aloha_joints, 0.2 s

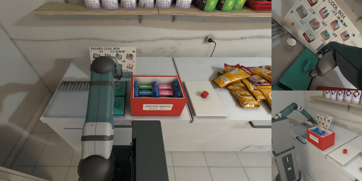R joints 89 58 80 6 2, 85 -686 102, 2 1 -100, -1 -100 -1, 45, tips 15 6 124, 15 88 126, 6 43 74. Torso joints 755. Base. Head -90 48. Camera -60 94 865, 0 -67 -74, -100 0 0
[1.557, 1.009, 1.391, 0.104, 0.026, 0.47, 0.015, 0.006, 0.124, 0.015, 0.088, 0.126, 0.006, 0.043, 0.074, 0.755, 0.000, 0.000, 0.000, -1.570, 0.839]

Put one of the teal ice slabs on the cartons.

[1.556, 1.058, 1.374, 0.068, 0.027, 0.47, 0.015, 0.006, 0.124, 0.015, 0.089, 0.126, 0.006, 0.044, 0.073, 0.755, 0.000, 0.000, 0.000, -1.570, 0.839]
